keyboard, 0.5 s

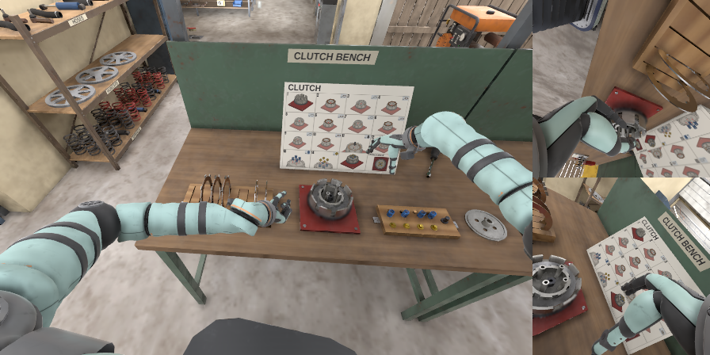R 349 486 512, 0 100 0, -39 0 92, 81, tips 13 -10 103, 18 89 104, 3 90 105. L 57 545 412, 44 9 89, -41 -87 29, 10, tips 13 -23 105, 13 -56 106, 5 -36 62. Base. Head 11 47. Camera 703, 0 74 67, 100 0 0

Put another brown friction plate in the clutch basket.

L> a83 r31 s2 k24 q19 l12
